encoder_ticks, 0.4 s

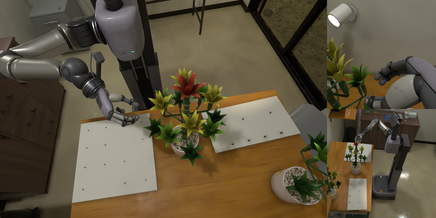R joints 104 55 92 126 63 43 -63, 479 35 392, 10 85 -52, 99 -12 -1, 29, tips 12 19 105, 20 60 105, 6 61 105, -8 34 55. Torso joints 837. Base. Camera 712 122 807, -48 -1 -88, 14 99 -9
3234,2679,3096,3481,2769,2535,1326,29,12,19,105,20,60,105,6,61,105,-8,34,55,837,0,0,2048

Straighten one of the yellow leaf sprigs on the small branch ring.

3232,2805,3111,3399,3260,2483,728,29,13,19,104,20,60,105,6,61,105,-8,34,55,837,0,0,2048
